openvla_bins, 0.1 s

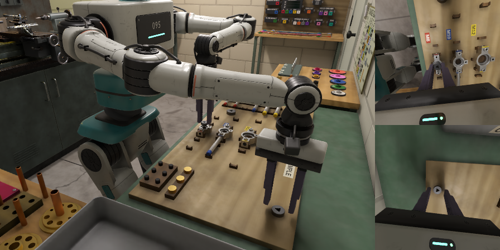R 210 176 621, 0 90 44, -86 -22 45, 44. L 60 -19 968, 0 89 45, 91 18 -36, 24. Base. Camera 483, 0 -90 -45

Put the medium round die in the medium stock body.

128 130 129 128 128 128 88 128 130 129 128 128 128 30 128 128 128
